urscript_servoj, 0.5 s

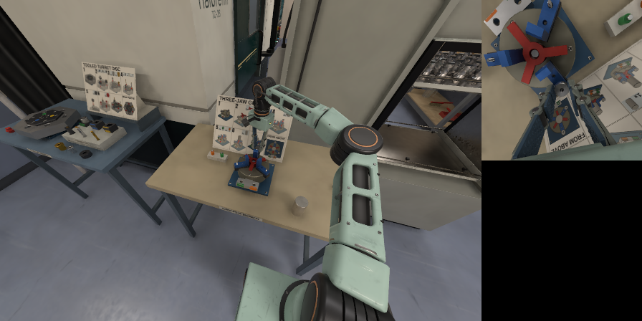R joints 10 77 90 69 102 -94 -98, 587 254 135, 0 0 -100, 38 92 0, 26. Torso joints 373. Base. Head 17 47. Camera -4 159 660, 66 20 -73, 30 -95 0
servoj([0.1803, 1.3408, 1.5687, 1.2099, 1.7879, -1.6491, -1.7096])
rq_move(207)
set_torso([0.373])
set_base([0.000, 0.000, 0.0000])
set_head([0.3020, 0.8143])

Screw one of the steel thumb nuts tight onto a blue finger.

servoj([0.1797, 1.2923, 1.4948, 1.2128, 1.8577, -1.5976, -0.5354])
rq_move(255)
set_base([0.000, 0.000, 0.0001])
